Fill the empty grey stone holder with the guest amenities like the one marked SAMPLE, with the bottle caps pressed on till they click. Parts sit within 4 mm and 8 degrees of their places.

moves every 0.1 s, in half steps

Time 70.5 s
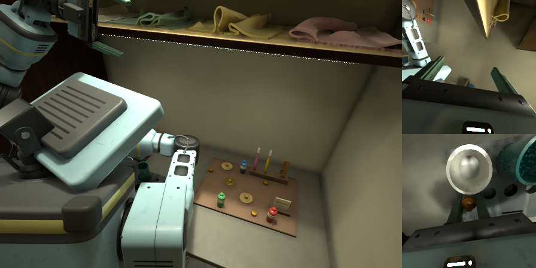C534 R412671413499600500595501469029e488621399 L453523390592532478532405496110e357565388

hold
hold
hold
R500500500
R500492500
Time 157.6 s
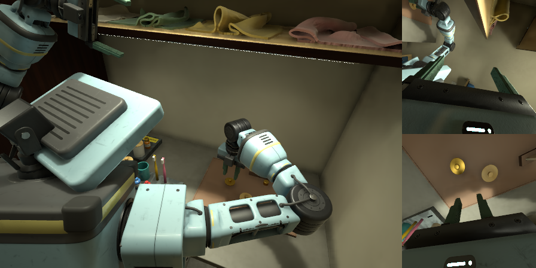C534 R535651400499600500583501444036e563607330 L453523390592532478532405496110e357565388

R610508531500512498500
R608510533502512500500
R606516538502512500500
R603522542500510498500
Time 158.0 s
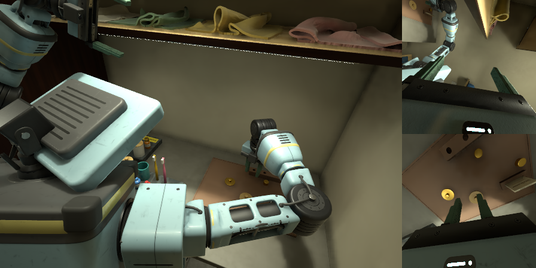C534 R558654407498600501578502437036e563608330 L453523390592532478532405496110e357565388

R599532544500508498500
R591544543500506498500e491504547
R570558535502504498500e492502539
R547566527502502498500e491508531
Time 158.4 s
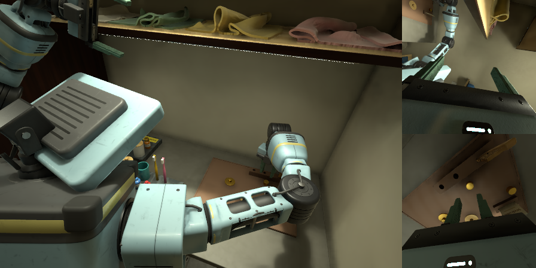C534 R576665415499600501575501434036e562609338 L453523390592532478532405496110e357565388

R522560514e494514519
R505546506
R500526502
hold
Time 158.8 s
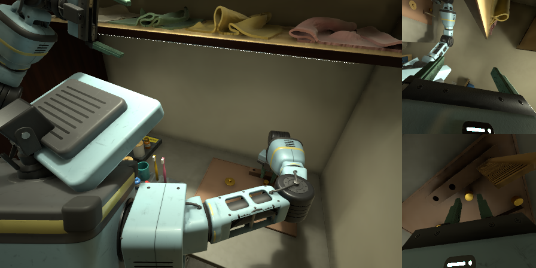C534 R577673416499600501575501434036e561611341 L453523390592532478532405496110e357565388

hold
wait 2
R500508500
R500516498502502500500
R500522498
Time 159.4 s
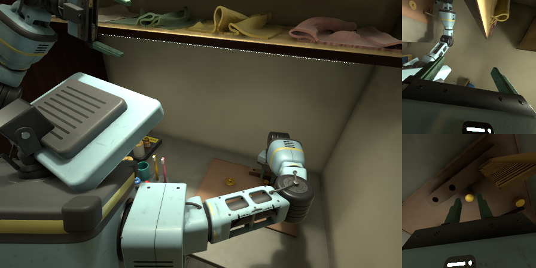C534 R577674416499600501575501434036e561612341 L453523390592532478532405496110e357565388

R500522500
R500522500
R500518500
hold
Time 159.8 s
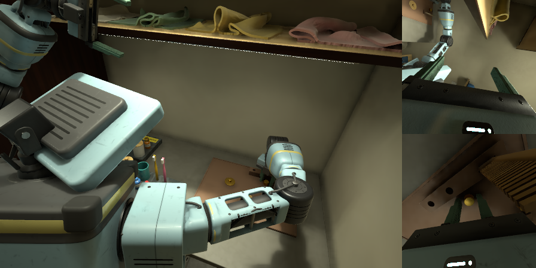C534 R577679416499600502574501433036e561613341 L453523390592532478532405496110e357565388

hold
R500500500500500500472
hold
hold
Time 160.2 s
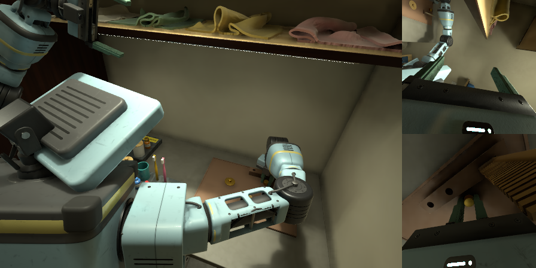C534 R577679416499600502574502433022e561613341 L453523390592532478532405496110e357565388

hold
hold
hold
R500488500
R498474500
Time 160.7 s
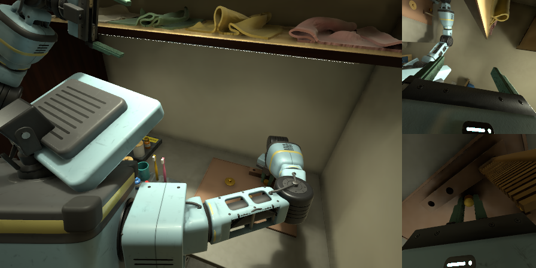C534 R577677416499600502574501433022e561613341 L453523390592532478532405496110e357565388

R496454498
R490436497
R475418490
R456412484500498500500
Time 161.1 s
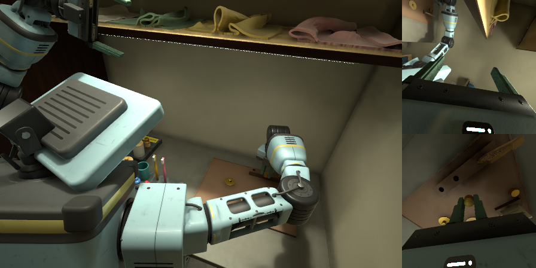C534 R573663415500600502574502433022e562610338 L453523390592532478532405496110e357565388

R436420478500496500500
R419434474498496500500
R409448473498494500500
R403460474498494502500
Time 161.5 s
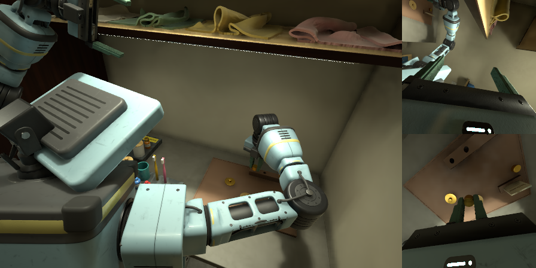C534 R556649409500600502577501436022e563608333 L453523390592532478532405496110e357565388

R397470474498494502500
R393478475498492502500
R391486477500492502500
R391490479500492502500e498494520
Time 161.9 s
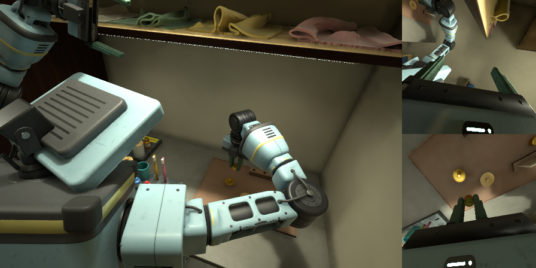C534 R533645404500600502580501440022e563607334 L453523390592532478532405496110e357565388

R390494481498490502500e493488533
R390496483498490502500e488494541
R390500487498490500500e485496554
R390502489498490500500
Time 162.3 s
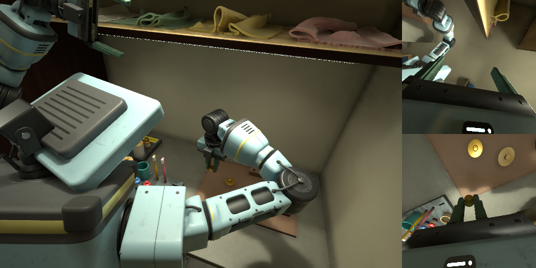C534 R510644401500600501585500447022e560606342 L453523390592532478532405496110e357565388

R389500491500490502500
R391500495500490502500
R391502497500490502500
R389502499500490500500e448490586
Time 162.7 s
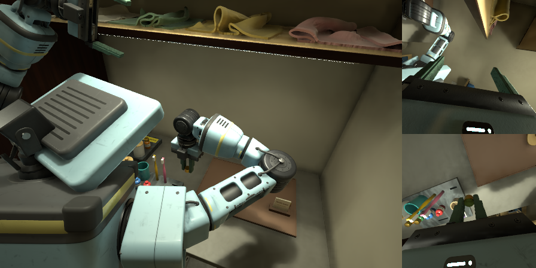C534 R486644399499600501588501453022e553605359 L453523390592532478532405496110e357565388

R390504501500492500500e438486587
R390506505500492500500
R392510507500492502500
R392514509500492502500
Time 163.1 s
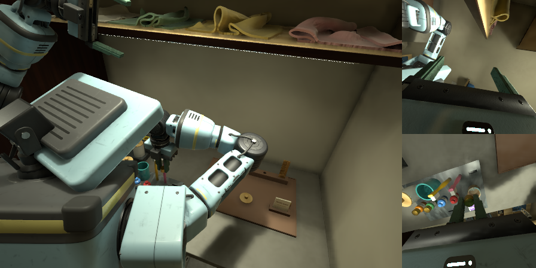C534 R462646400499600500591501458022e538603377 L453523390592532478532405496110e357565388

R395520513500494500500
R397524514500494500500e410502561
R403536514500494502500e413510551
R415546513e424520540
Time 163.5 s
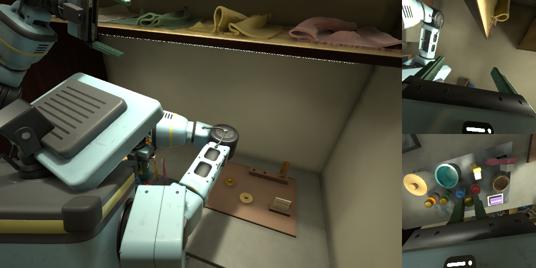C534 R441652403499600499593500462022e519604391 L453523390592532478532405496110e357565388

R447548509500498502500e452524523
R477538506
R494524501
hold
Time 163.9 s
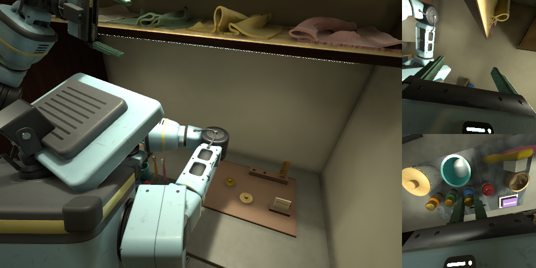C534 R435659404499600500593501462022e512608394 L453523390592532478532405496110e357565388

hold
hold
R500502502500498498500
R500506502
R500514500
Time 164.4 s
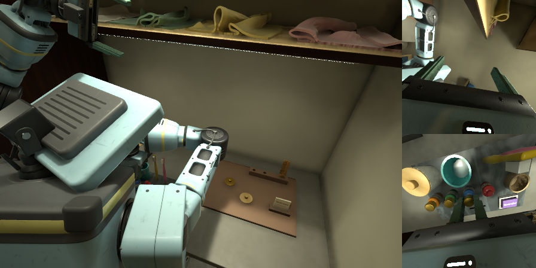C534 R435660404500600500593500463022e512609394 L453523390592532478532405496110e357565388

R500520500
R502522500
R500520500
R500520500
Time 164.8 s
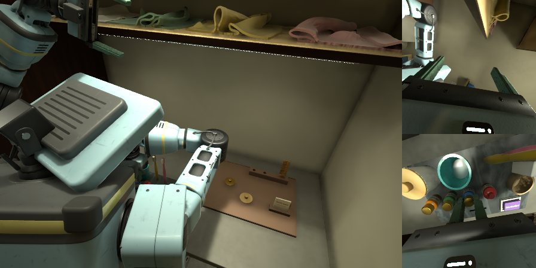C534 R435663404499600500593501463022e512611394 L453523390592532478532405496110e357565388

R500524500500500500500
hold
R500524500
hold
hold
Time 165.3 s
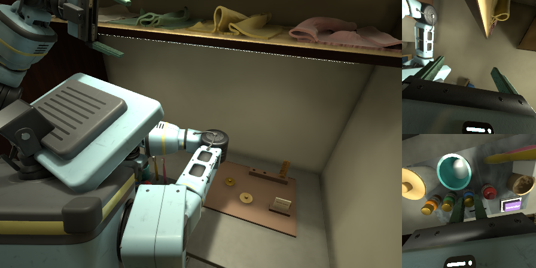C534 R435663404499600500593501463022e512611394 L453523390592532478532405496110e357565388

R500510500
R500502500500500500510
R500500500500500500507
hold
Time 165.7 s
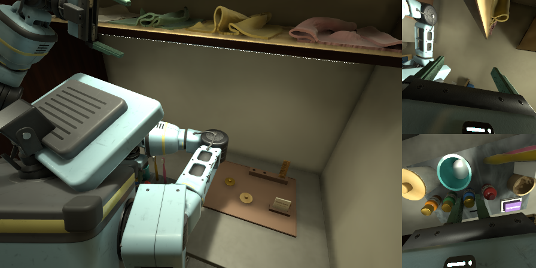C534 R435664404499600500593501463029e512611394 L453523390592532478532405496110e357565388

hold
R500498500
R500492500
R500486500
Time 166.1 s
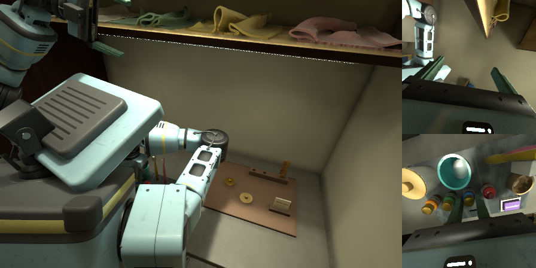C534 R435663404499600500593501463029e512611394 L453523390592532478532405496110e357565388

R500478500
R504472502
R526466497500498500500
R556464494500496500500
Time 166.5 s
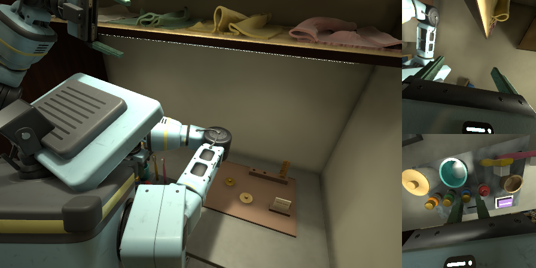C534 R439656404499600501593501464029e514608393 L453523390592532478532405496110e357565388

R586470491500494500500e574482460
R605478489498490500500e591488445
R613486487498488500500e596494432
R613492487500488498500
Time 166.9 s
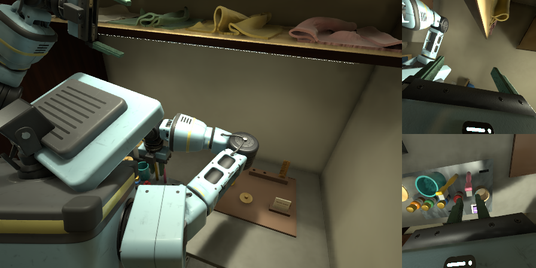C534 R462652402499600501596501471029e533605382 L453523390592532478532405496110e357565388

R611494489500486498500
R611496489498484500500
R613498489498484500500
R615498488500484498500
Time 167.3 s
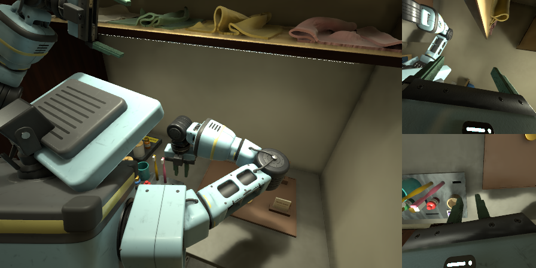C534 R486651399499600500598501482029e550607363 L453523390592532478532405496110e357565388

R613498489500484498500
R611500489500482500500
R613500489500482500500
R615500488500482498500
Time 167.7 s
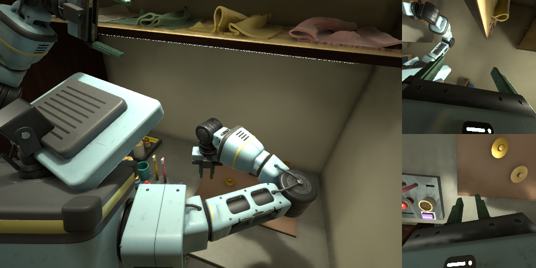C534 R508651397499600501600501494029e561608342 L453523390592532478532405496110e357565388

R613500489500482498500
R611500489500482500500
R613500489500482500500
R613502489500482498500
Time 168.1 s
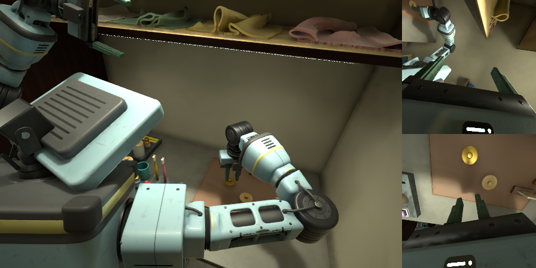C534 R532651394499600501600501507029e564607325 L453523390592532478532405496110e357565388

R613504489500482498500
R613504489500484500500
R613508489500484500500e503504468
R613510489500484498500e502506478
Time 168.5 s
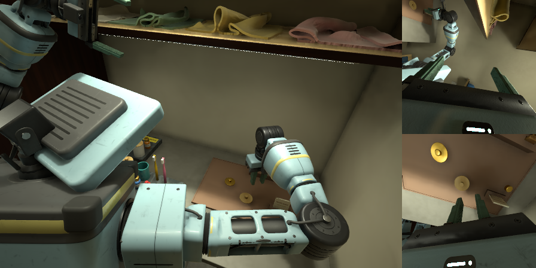C534 R557652392499600501598501519029e565607315 L453523390592532478532405496110e357565388

R613516489500486498500e503506486
R611520489500488498500
R607532489500488498500
R602542492500490498500
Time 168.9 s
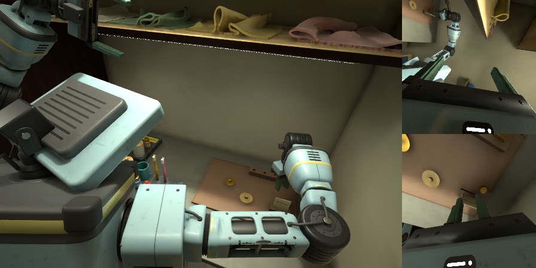C534 R584657389500600501596500529029e565607314 L453523390592532478532405496110e357565388

R576556494500494500500
R548562497500496500500
R522554500
R506538499
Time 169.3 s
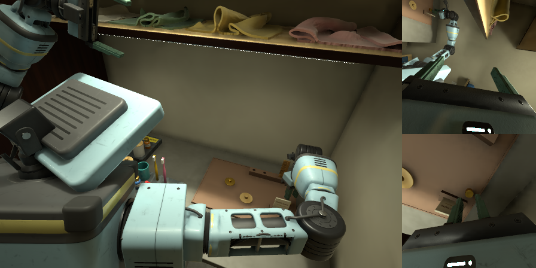C534 R593669388499600501595500532029e565608317 L453523390592532478532405496110e357565388

R498526500
R498518500
hold
hold
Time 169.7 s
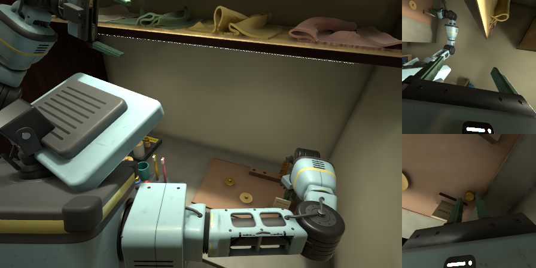C534 R593672388500600501595500531029e565608317 L453523390592532478532405496110e357565388

R500500500
hold
R500502500
R502510500
R502518500502500498500
R502524500
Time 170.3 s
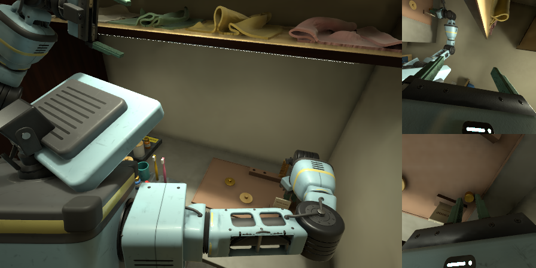C534 R593675388501600502595499531029e565608317 L453523390592532478532405496110e357565388

R502524500
R500522502
R500518502
R500510500
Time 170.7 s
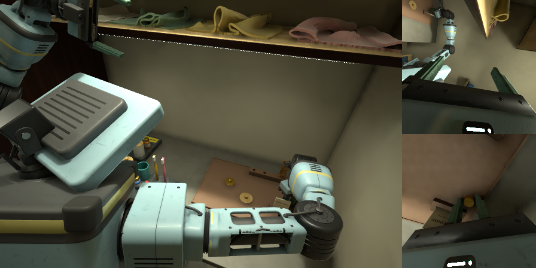C534 R593679389501600502595499531029e565609318 L453523390592532478532405496110e357565388

hold
hold
R500498500500500500479
hold
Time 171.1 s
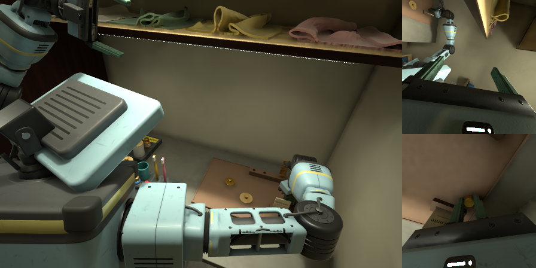C534 R593679389501600502595499531023e565609318 L453523390592532478532405496110e357565388

R500500500
hold
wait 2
R500484500
R498464500
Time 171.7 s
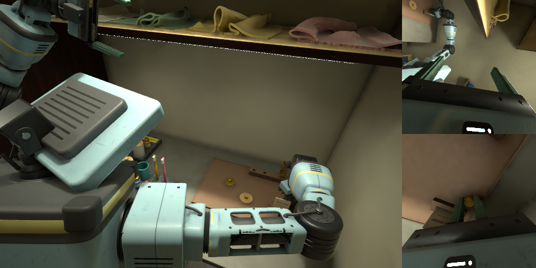C534 R593678389501600502595499531022e565609317 L453523390592532478532405496110e357565388

R490440501
R478424502500502500500
R452418505500504500500
R428422507500506502500
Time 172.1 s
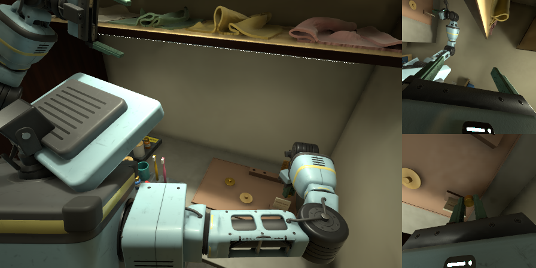C534 R588663389501600502595498530022e565607314 L453523390592532478532405496110e357565388

R410438509498510502500e501500492
R399454510498512502500e502504500
R390466509500512500500e500504504
R388476509500514500500
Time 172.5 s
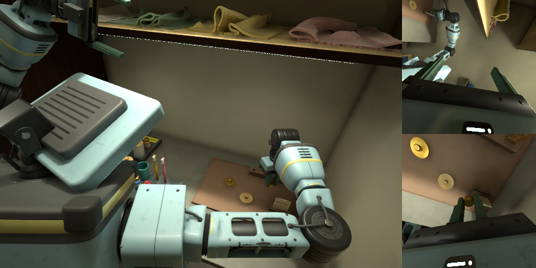C534 R567652391501600502597499522022e564607313 L453523390592532478532405496110e357565388

R386484509498516502500
R384488510498516502500
R384492510500518502500
R384496510500518502500
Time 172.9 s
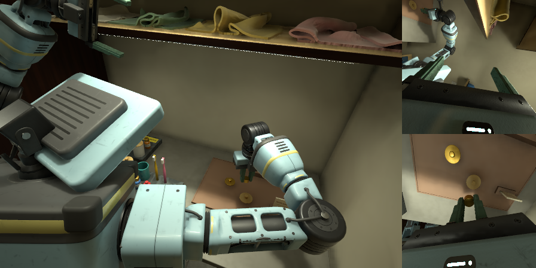C534 R546649392501600501599499512022e564607319 L453523390592532478532405496110e357565388

R384498510500518502500
R386500509500520502500
R386500509500520502500e489498573
R386500509498520502500e484496580
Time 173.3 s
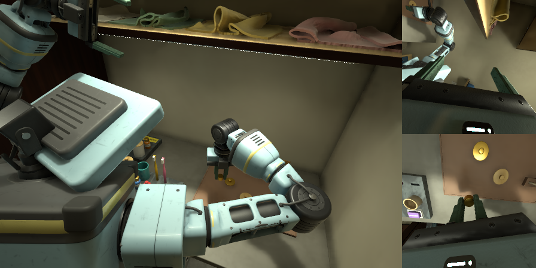C534 R518649394500600501600500496022e563607333 L453523390592532478532405496110e357565388

R386500509500520502500e477496587
R386502509500520500500e471496591
R386502509500518500500e461494596
R386502509500518502500e452496597
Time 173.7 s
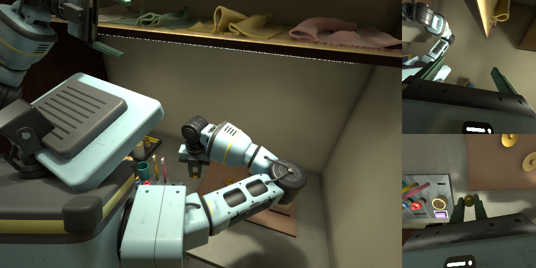C534 R493649396500600501598500482022e556606353 L453523390592532478532405496110e357565388

R386506507500518502500e443498596
R388508509500516502500e431498595
R388510509500514500500e425496592
R388514509500514500500e416500587
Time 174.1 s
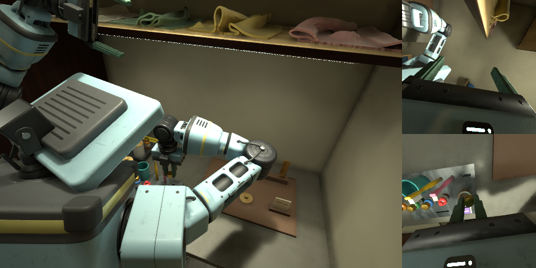C534 R469650398500600500596500470022e541605374 L453523390592532478532405496110e357565388

R393522511500512502500e415506575
R402530508500510502500e420512562
R432534505e442516540
R464534502e472518519
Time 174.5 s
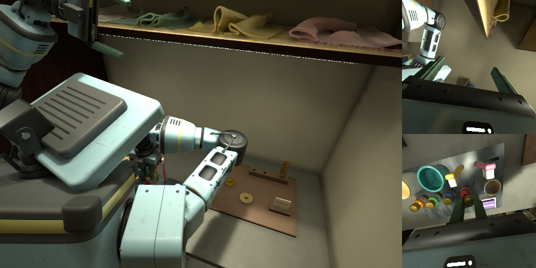C534 R449656400500600500593500464022e525608388 L453523390592532478532405496110e357565388

R486520501502502502500
hold
hold
hold
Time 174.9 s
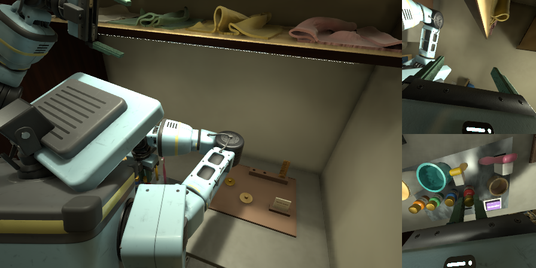C534 R447659400499600501593501463022e523609388 L453523390592532478532405496110e357565388

R502504502
R502508500
R502516500498500500500
R500520500
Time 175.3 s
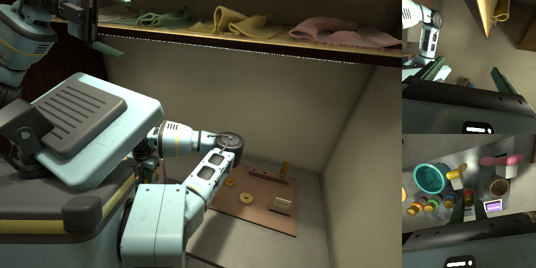C534 R447661400499600500593501463022e524610388 L453523390592532478532405496110e357565388

R500522500
R500520500
R500520500
R500524500
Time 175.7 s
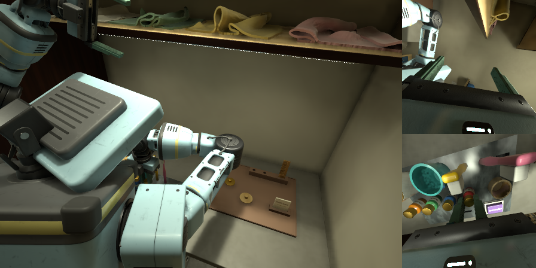C534 R447663400499600500593501463022e524611388 L453523390592532478532405496110e357565388

R500524500
hold
hold
hold
R502510498
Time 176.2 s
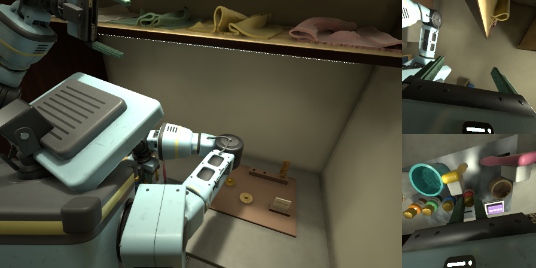C534 R447663400499600500593501463022e524612388 L453523390592532478532405496110e357565388

R502502498498500500510
R502500500500500500507
hold
hold
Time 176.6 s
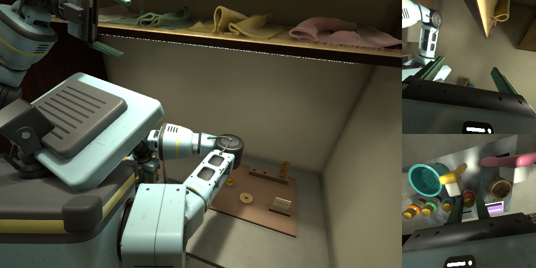C534 R447664400499600500593501463029e524612388 L453523390592532478532405496110e357565388

R500494500
R500480500
R504464500
R528456499
